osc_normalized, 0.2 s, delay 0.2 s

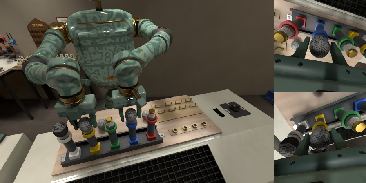R 567 -111 169, 0 0 -100, 11 99 0, 54. L 567 58 169, -1 -1 -100, 4 -100 1, 54. Base. Camera 902 18 523, -80 17 -58, 23 97 -4

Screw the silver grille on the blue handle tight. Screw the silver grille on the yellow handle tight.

[-0.002, 0.001, -0.001, 0.000, 0.003, 0.629, 0.01, 0.000, -0.002, -0.003, 0.002, -0.002, 0.036, 0.02, 0.000, 0.000, 0.000]
